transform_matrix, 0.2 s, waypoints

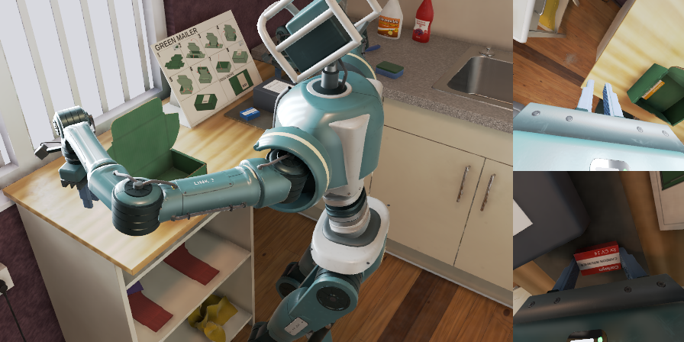R 374 -650 925, 0 0 -100, 88 -47 0, 69. L 494 323 1060, 0 0 -100, 13 -99 0, 18. Base. Camera -248 1047 1832, 33 -74 -59, -92 -40 -1
right matrix: 0.467 0.884 0.000 0.374 0.884 -0.467 0.002 -0.650 0.002 -0.001 -1.000 0.925; gripper: 0.069
left matrix: 0.992 0.125 0.002 0.494 0.125 -0.992 -0.002 0.323 0.002 0.002 -1.000 1.060; gripper: 0.018
base: 0.000 0.000 0.000

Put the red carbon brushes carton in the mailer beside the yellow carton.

right matrix: 0.467 0.884 -0.001 0.374 0.884 -0.467 0.002 -0.649 0.001 -0.001 -1.000 0.963; gripper: 0.067
